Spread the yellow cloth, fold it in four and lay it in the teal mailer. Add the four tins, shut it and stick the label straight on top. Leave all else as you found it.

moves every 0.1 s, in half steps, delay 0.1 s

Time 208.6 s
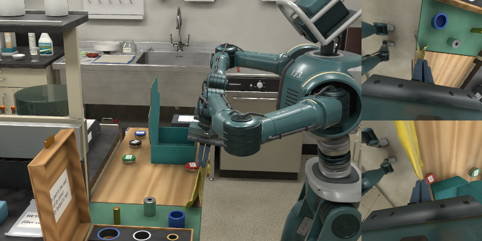C519 R523650630487598512401486509002e542588698 L516649578485599503402485513002e535595502

R548486493499502504500 L544486495501502504500
R529492497 L528492495
R508498500
hold
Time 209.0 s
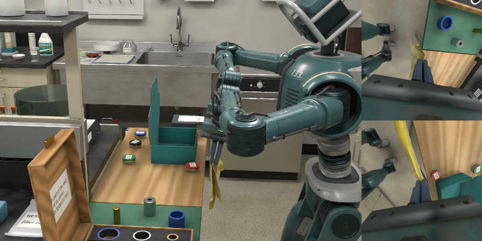C519 R531647629484598512402483510002e542586698 L524646577483598503402483514002e536594500

L498500501
hold
hold
hold
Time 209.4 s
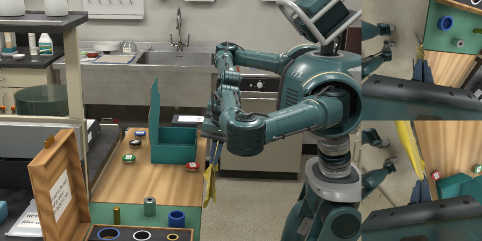C519 R531647629484598512402483510002e542586698 L523646577483599503402483514002e536594500

hold
hold
hold
hold
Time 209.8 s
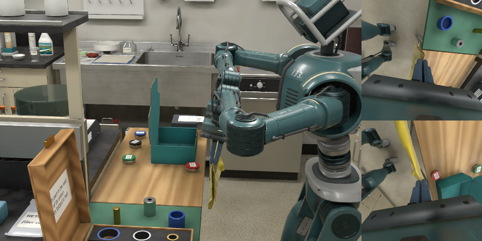C519 R531647629485598512402483510002e542586698 L523646577483599503402483514002e536594500

hold
hold
hold
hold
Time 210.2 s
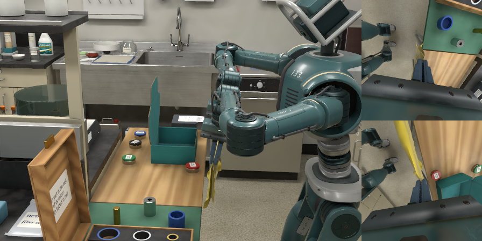C519 R531647629485598512402483510002e542586698 L523646577483599503402483514002e536594500

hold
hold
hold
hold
